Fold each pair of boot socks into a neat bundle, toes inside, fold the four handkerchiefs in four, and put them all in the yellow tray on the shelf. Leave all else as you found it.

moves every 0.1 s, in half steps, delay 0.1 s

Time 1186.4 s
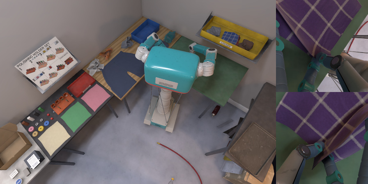C563 R637881545512599492423514562000t500497624i575500622m500505627r425500622e654793490 L588881502542584464563445445000t500497622i583500619m500491628r415500617e519786544

hold
Rt500515489i502500499m500472482r498500499 Lt500491493i502500498m500526483r499500499
Rt500504495i509500495m500490493r492500496 Lt500503498i504500497m500512491r496500497
Rt500489500i514500492m500508498r485500492 Lt500514501i509500494m500494496r493500495
Rt500485500i516500490m500515496r482500489 Lt500517502m500489496r492500494
Rt500485501i513500491m500516496r486500490 Lt500520502i508500494m500488496r494500496
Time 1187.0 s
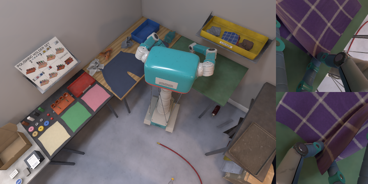C563 R637881545512599492423514562000t500494622i583500618m500505626r418500618e654793490 L588881502542584464563445445000t500502621i585500618m500491626r414500617e519787544

Rt500492500m500511498 Lt500512501m500492499r497500497
Rt500498500m500505500 Lt500505500r496500497
Ri502500498 Li503500497m500499501r495500495
Rt500501500 Lt500499500i503500497
hold
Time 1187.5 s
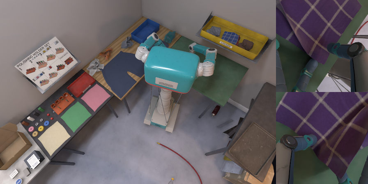C563 R637881545512599492423514562025t500481623i595500609m500519623r404500608e654794490 L588881502542584464563445445025t500520623i591500613m500481623r406500611e519786544

R499498498500502500500
R498498501 L497498499499502503500r499500500
R493498504 L496498500r500500501
R487496506 L495498503r500500501
R485496510 L490496507
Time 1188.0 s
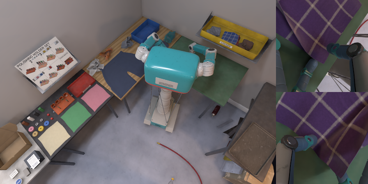C563 R637882545512599492423514563025t500481623i596500608m500519623r404500608e653794490 L588881502540584464563446445025t500519623i590500614m500481623r403500608e520786544

R482496513503500501500 L487496509
R479498515 L486496512r499500499
R478498518503500501500 L484496513
R474496520503500501500 L483494511
R474494520504500503500 L483494511
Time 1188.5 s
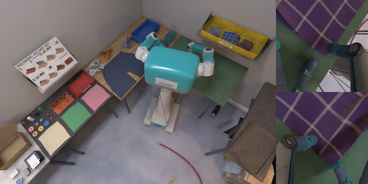C563 R632882549511599493423513563025t500481623i596500608m500519623r404500608e647795492 L585881505540584464563446444025t500519623i590500614m500481623r405500610e517785546

R475492517 L483492511
R479492513504502500500 L485490510
R483490506506502499500 L485488510
R489488501506506499500 L484486508501500502500
R492482497505508497500 L484482508
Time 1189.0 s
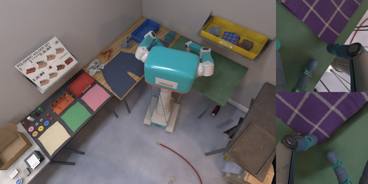C563 R626880554510599497424510564025t500481623i596500608m500519623r404500608e641795494 L580879509541584464563446445025t500519623i590500614m500481623r405500610e512783548

R489478496507508496500e519482502 L483478506
R488474495508508498500e523478502 L483476506
R491470491506508499500 L483472506503500501500
R493470490505506497500 L486472503
R494474492504506498500 L487476502
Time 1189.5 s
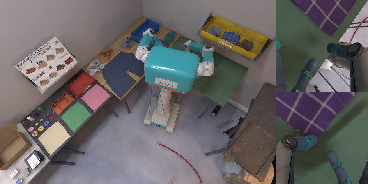C563 R623875553512599502429507570025t500481623i596500608m500519623r404500608e647790494 L576873511540585465563447444025t500519623i590500614m500481623r405500610e509777551

R495478494504504498500 L489482501
R496484496 L493486499
R498490496 Le501492502
R499494498500502500500
L499496498
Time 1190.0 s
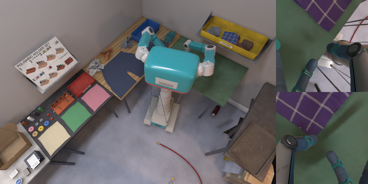C563 R622871552514599504431507572025t500481623i596500608m500519623r404500608e650788494 L574870511540585465564447444025t500519623i590500614m500481623r405500610e507773552

hold
hold
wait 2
R498498496
hold
R501498497
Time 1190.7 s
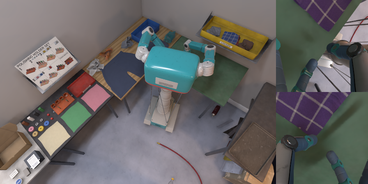C563 R622870552514599504431507573025t500481623i596500608m500519623r404500608e650788494 L574869511539585465564447444025t500519623i590500614m500481623r405500610e507773552

hold
hold
R498496496501502502500t500496500m500504500 L497496499
R499496494501506502500t500488500m500512500 L496494500
R499494489501512502500m500511500 L491490500
R499490485501516502500 L487484502
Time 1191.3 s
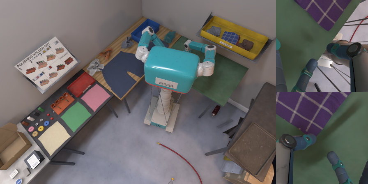C563 R622870552513599504433506574033t500476623i596500608m500523623r404500608e651788494 L574869512539585465564447444025t500519623i590500614m500481623r405500610e507773552

R498488479502522504500 L482480505501498502500
R499490476502526504500 L478478505
R498490474503530505500 L478478505
R500490473503530505500 L479478506
R499492471502530504500 L479478504
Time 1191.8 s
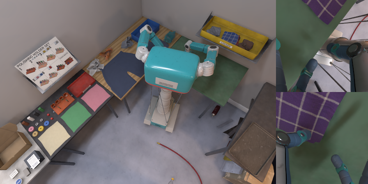C563 R622869547511599503447503585048t500469623i596500608m500531623r404500608e656787491 L569865513539585465564448444025t500519623i590500614m500481623r405500610e502768554

R499492471502530504500e521496489 L479478504
R498492474503532505500 L479478504501500502500
R498494474503532505500 L482480505
R500496473500530504500 L484482504e487480502
R500498473500530504500 L483482502e487478502
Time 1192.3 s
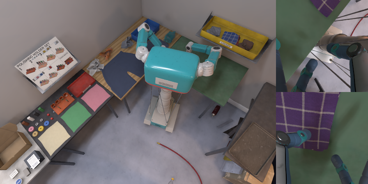C563 R622867540508600503474499597048t500469623i596500608m500531623r404500608e662787487 L564860514539586466565448444025t500519623i590500614m500481623r405500610e497763554

R500498473502530504500 L481482503
R500500473501530502500 L481484503
R500500473499530503500 L483484502503500501500
R500500473499530503500 L486486503
R500502473501530502500 L486486503
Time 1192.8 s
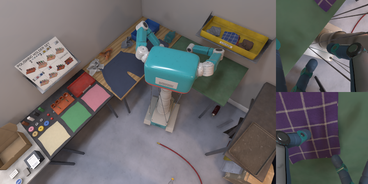C563 R622868534505600501502499600048t500469623i596500608m500531623r404500608e667789483 L559856516539586466565449444025t500519623i590500614m500481623r405500610e493758555

R500504473501532502500 L486484503
R498504474500532504500 L485484501
R498504474500530504500 L485486501
R501506475501530502500 L486488503
R501506475501530502500 L486488503501500502500
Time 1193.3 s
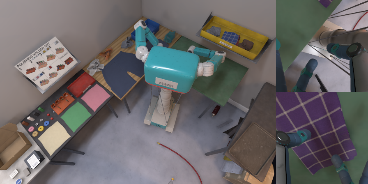C563 R622869526502600500534499594048t500469623i596500608m500531623r404500608e670792478 L555852517538586467565449443025t500519623i590500614m500481623r405500610e489754555

R501508475499530503500e511508486 L487488502
R501508475499528503500 L489490501
R500508478501524502500 L491492500
R500506482501520502500 L491492500
R501504488501514502500
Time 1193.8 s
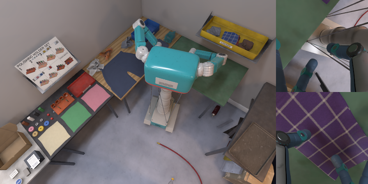C563 R622872520500600500557500582048t500469623i596500608m500531623r404500608e673795474 L552850518538587467565450443025t500519623i590500614m500481623r405500610e486752554

R499502494500508500500 L497496499
R498498496
hold
hold
hold
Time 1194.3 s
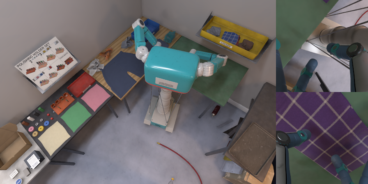C563 R622873518500600500563500578048t500469623i596500608m500531623r404500608e673796473 L551850518538587467565450443025t500519623i590500614m500481623r405500610e485751554

R500504500
R500510500
R499522498
R499530498
R499534498
R499532498
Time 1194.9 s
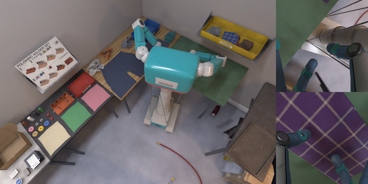C563 R622878518500600500563500578048t500469623i596500608m500531623r404500608e672799472 L552850518538587467565450443025t500519623i590500614m500481623r405500610e485751554

R497524499
R499516498
hold
hold
hold
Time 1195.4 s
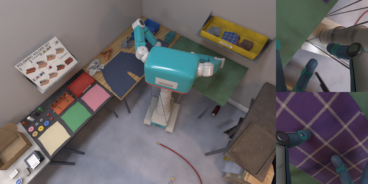C563 R622884518500600500563500578048t500469623i596500608m500531623r404500608e670802472 L552850518538587467565450443025t500519623i590500614m500481623r405500610e485751554

hold
R500498500
R500500500
R499502498
R499504498
R499506498
R499506498
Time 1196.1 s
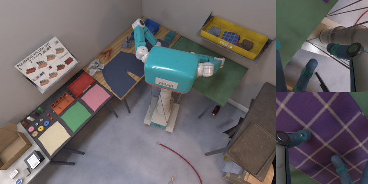C563 R622885519500600500563500578048t500469623i596500608m500531623r404500608e670803472 L552850518538587467565450443025t500519623i590500614m500481623r405500610e485751554

R499506498
hold
Rm500501501
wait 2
Rt500504501m500496501
Rt500504500
Rt500505500m500496500
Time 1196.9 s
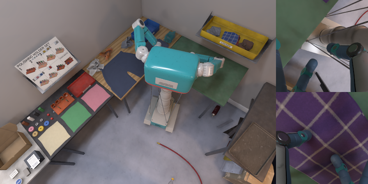C563 R622885519500600500563500578044t500471623i596500608m500529623r404500608e669803472 L551850518538587467565450443025t500519623i590500614m500481623r405500610e485751554

R501504497t500505500m500495500
Rt500505500
Rt500504500m500496500
Rt500504500m500496500
R501506497t500504500m500496500
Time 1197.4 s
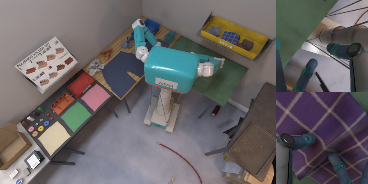C563 R622885519500600500563500578031t500478623i596500608m500523623r404500608e669803472 L551850518538587467565450443025t500519623i590500614m500481623r405500610e485751554

Rt500504500m500496500
Rt500504501m500496501
Rt500503501m500497501
Rt500503501m500497501
R503504496t500504500m500496500
